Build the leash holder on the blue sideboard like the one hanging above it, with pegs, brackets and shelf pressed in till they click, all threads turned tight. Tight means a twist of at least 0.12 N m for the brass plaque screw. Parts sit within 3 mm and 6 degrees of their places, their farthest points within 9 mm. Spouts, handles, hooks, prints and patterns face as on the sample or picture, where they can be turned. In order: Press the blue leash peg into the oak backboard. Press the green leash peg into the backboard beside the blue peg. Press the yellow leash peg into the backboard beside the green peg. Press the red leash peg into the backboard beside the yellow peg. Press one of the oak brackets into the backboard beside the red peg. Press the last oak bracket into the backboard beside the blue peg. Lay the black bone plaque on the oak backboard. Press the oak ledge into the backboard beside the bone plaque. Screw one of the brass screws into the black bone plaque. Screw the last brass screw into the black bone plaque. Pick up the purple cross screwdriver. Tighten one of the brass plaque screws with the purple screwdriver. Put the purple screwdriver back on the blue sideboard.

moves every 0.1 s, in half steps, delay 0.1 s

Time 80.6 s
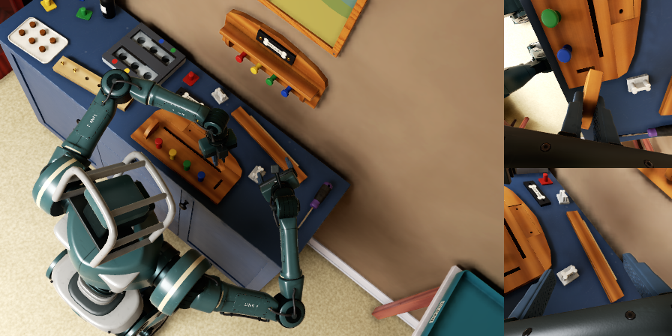C565 R574862406495562578581456540090e583863297 L531876414514598485591493542014e451822444

L505528488522528493500
L503528490522530493500
L503528490522530493500
L503528490522530495500
L504528492522530497500
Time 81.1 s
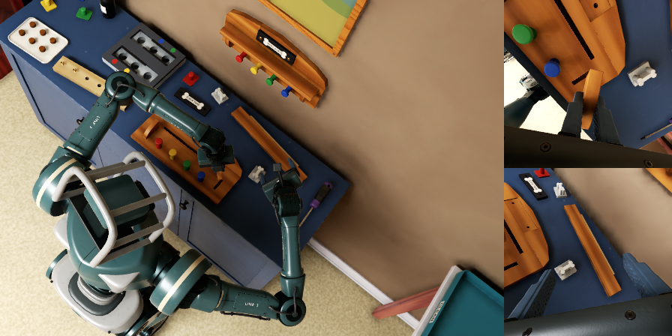C565 R575862406497564577581457540090e583862298 L532884411519598502597481512014e454822442

L502530494522528497500
L502530494522528497500
L502528494522530499500
L502528496524530501500
L502530498524528501500
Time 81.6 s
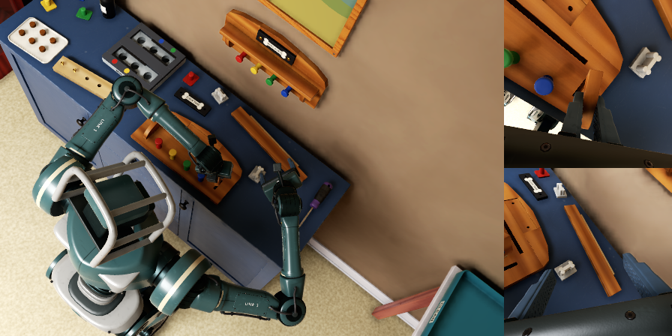C565 R575862406497564577581457540090e583862298 L533892410523596517596481480014e459822440

L502530498524528501500
L502530500524528503500
L502530500524528503500e523496481
L500528500522524503500e521494481
L500522502520520503500
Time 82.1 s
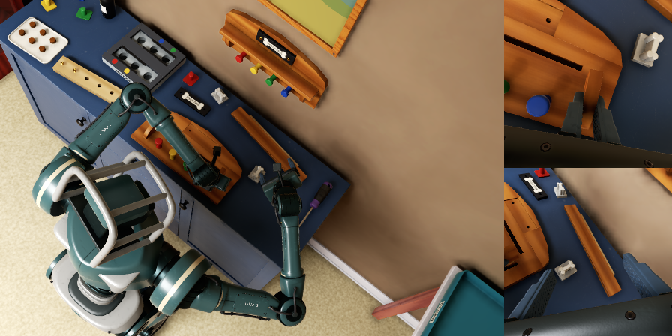C565 R575862406497564577581457540090e583862298 L534901409527591533587491451014e465822436

L502518502516516505500
L500512502512512505500
L500508502508508502500
hold
hold
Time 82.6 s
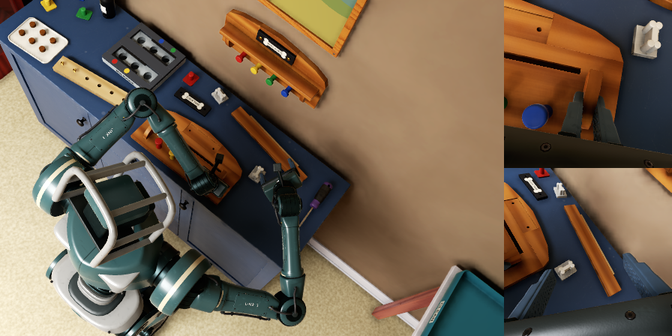C565 R575862406497564577581457540090e583863298 L534904410529587540581501441014e469822432

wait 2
L502502496500500498500
L504504492500498496500
L502508494
L500510498
L500512500
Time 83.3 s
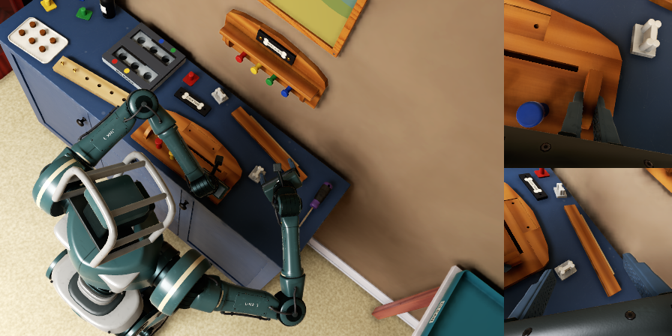C565 R575862406497564577581457540090e583863298 L535905409530587540581499442014e470823432

L500514498
hold
hold
hold
L498518498
L496530498
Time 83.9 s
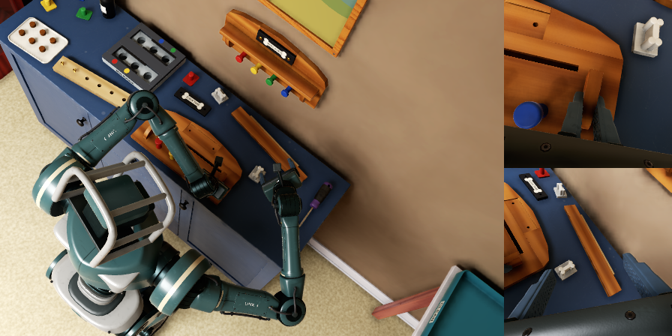C565 R575862406497564577581457540090e583863298 L535907409530586541581499442014e470824431

L496540498
L494546496
L494548496
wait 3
L496536498
L496524498
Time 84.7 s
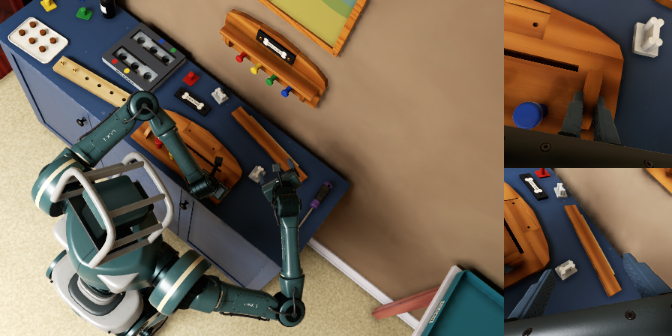C565 R575862406497564577581456540090e583863298 L535907409530586541581500442014e470824432

L498512498
L500502498
L500500498
hold
hold
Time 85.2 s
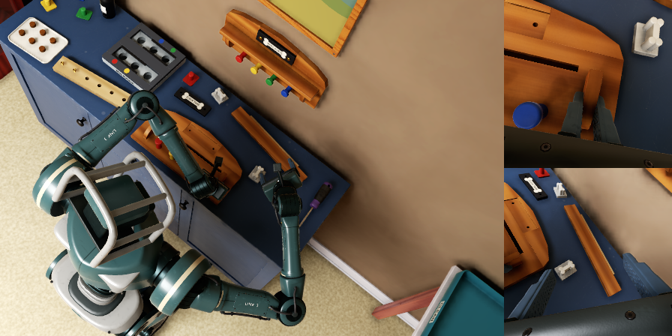C565 R575862406497564577581457540090e584863298 L535907409530586541581500442014e470824432

hold
L498510498
L496522498
L496532498e504514500
L494544498e506520500
L494554496e508528500
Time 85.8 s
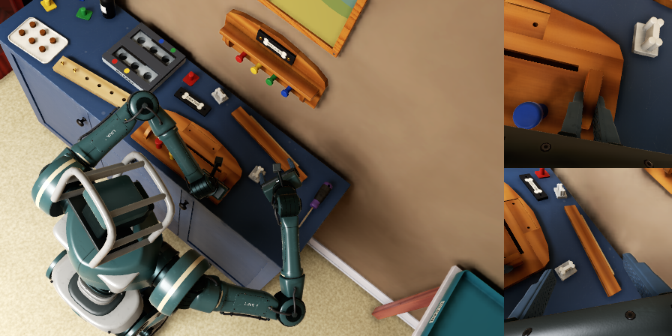C565 R575862406497564577581456540090e583862298 L535907409530586541581500442014e470824432

R504504502 L492564496e512534497
L504504502500500500500
hold
hold
hold
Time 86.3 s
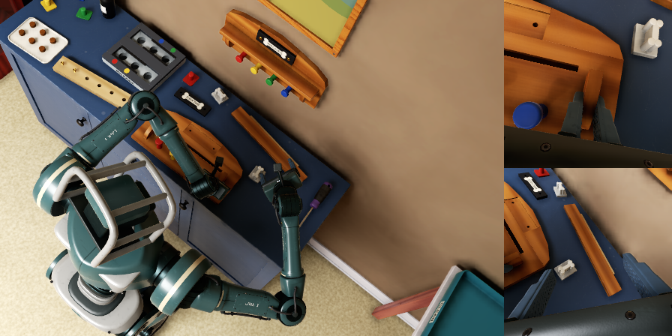C565 R575863406497564577581457540090e583863298 L535907409530586542581499442014e470824431

hold
hold
L496504498498502502500
L494506496496502502500
hold
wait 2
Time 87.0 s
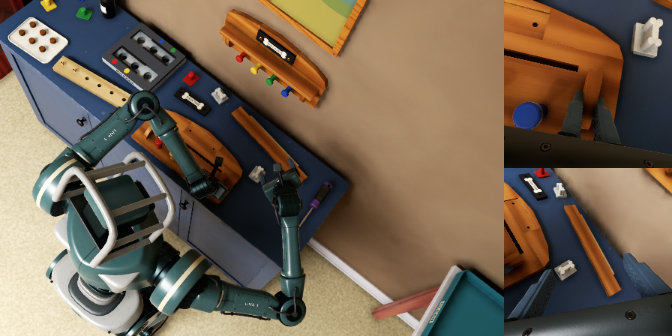C565 R575862406497564577581457540090e583863298 L535907409530586541581499441014e470824431

hold
L494514498
L494518498
L494516498
L496512498496502502511
L496510498
hold
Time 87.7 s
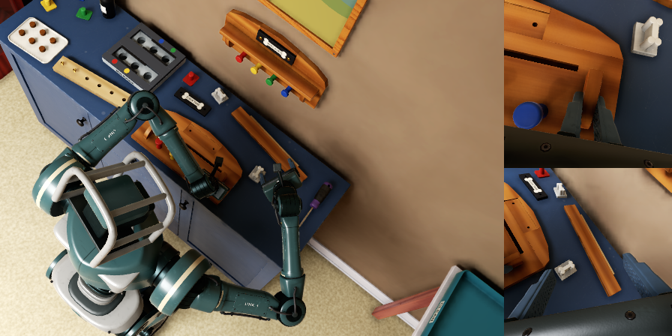C565 R575862406497564577581457540090e583863298 L534907408530586540581500441020e470824431

hold
L498496500
L496480494
L494464492
L491454489
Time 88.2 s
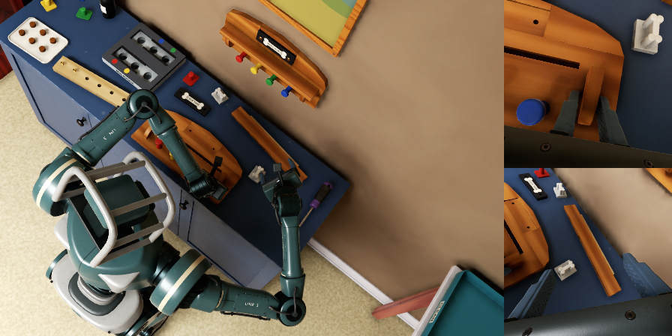C565 R575862406497564577581457540090e583863298 L534905408530587539581499441025e470824432

L491456489502500500500
L494464492504500496500
L500472498508502492500
L504474504515506489500
L509472511519508485500
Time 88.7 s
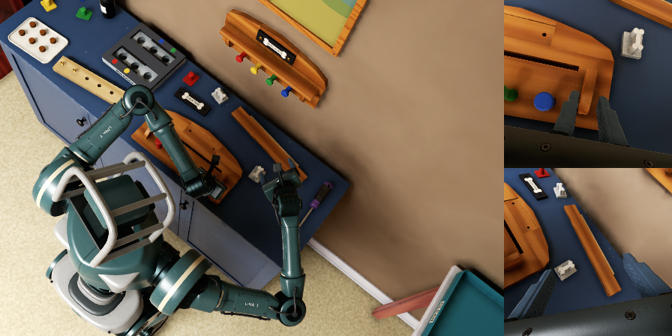C565 R575862406497564577581457540090e583863298 L533895406534583543580499440025e467817432

L515480517521508481500
L519492523521508481500e507488490
L517506521521508483500
L511514513519508485500
L506516508515504489500
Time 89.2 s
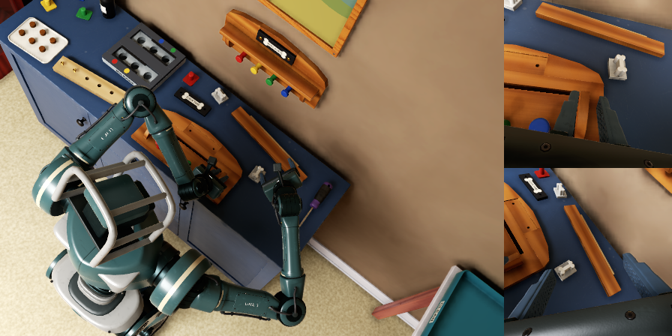C565 R575862406497564577581457540090e583862298 L537892411550567555574499433025e469814429

L504512504511502491500
hold
hold
hold
L500502500500500500475
hold
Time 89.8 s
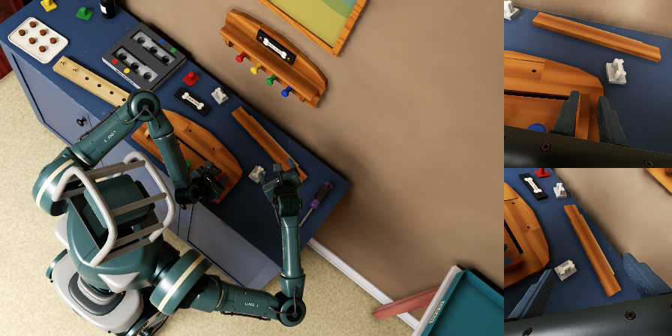C565 R575862406497564577581457540090e583862298 L537894412555560558573499432025e471816428

hold
hold
hold
hold
hold
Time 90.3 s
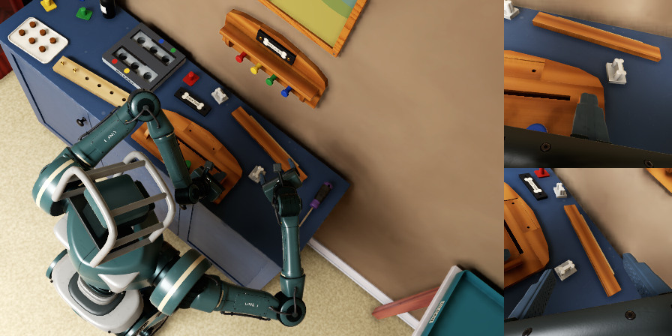C565 R575862406497564577581457540090e583862298 L537894412555560558573499432000e471816428

hold
L500508502502500500500
L502518502
L502522500
L498524500
L496526500
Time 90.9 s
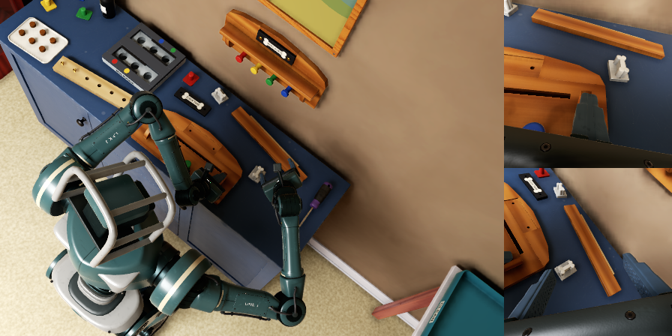C565 R575862406497564577581457540090e583862298 L538898412555559559573500432000e473819427

L496534500
L494546500e512520493
L494556500e512524495
L494558500
L504504506498500502510
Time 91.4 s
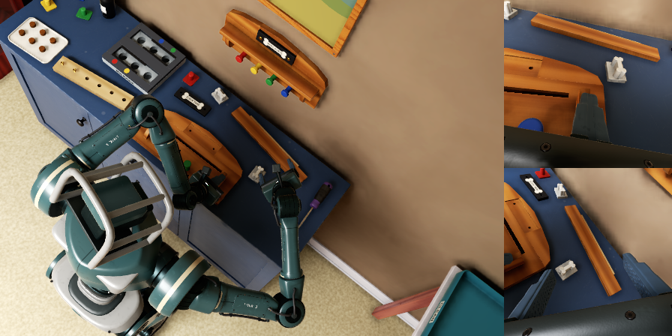C565 R574862405497564577581456540090e583862297 L537898411558554561573499432000e475820426

L506504508498500502505
L510504509
hold
hold
L500504502
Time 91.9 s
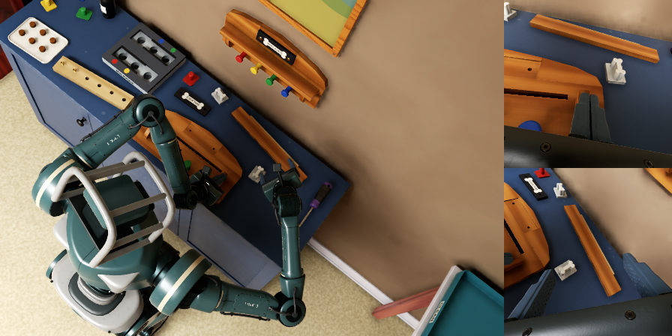C565 R575862406497564577581457540090e583862298 L538898411558554561573499432000e475820426

L498502500
hold
L498494502498500502500
L498480504498500506500
L498472504496498508500
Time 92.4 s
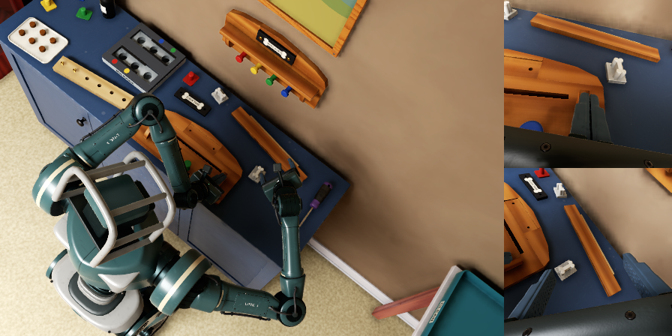C565 R575862406497564577581457540090e583862298 L538897412557556560573499432000e474820426

L498474504496498506500
L500480504498500504500
hold
L500498500
hold
